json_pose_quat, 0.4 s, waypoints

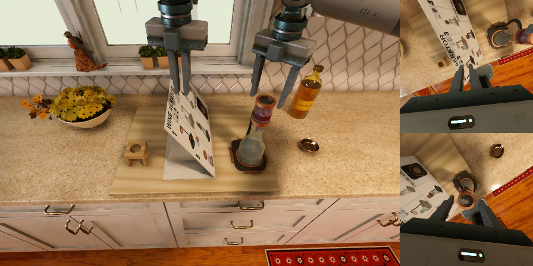R 600 -163 306, -1 0 -100, -64 -77 1, 76. L 581 80 338, 0 0 -100, -18 -98 0, 16. Base. Camera 138 4 625, 69 4 -72, 6 -100 0
{"right": {"position": [0.600, -0.163, 0.306], "rotation": [0.001, 0.940, -0.341, -0.005], "gripper": 0.076}, "left": {"position": [0.581, 0.080, 0.338], "rotation": [0.000, -0.996, 0.088, 0.001], "gripper": 0.016}, "base": [0.000, 0.000, 0.000]}

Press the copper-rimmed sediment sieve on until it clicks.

{"right": {"position": [0.599, -0.162, 0.300], "rotation": [0.000, 0.940, -0.341, -0.005]}, "left": {"position": [0.580, 0.080, 0.338]}}
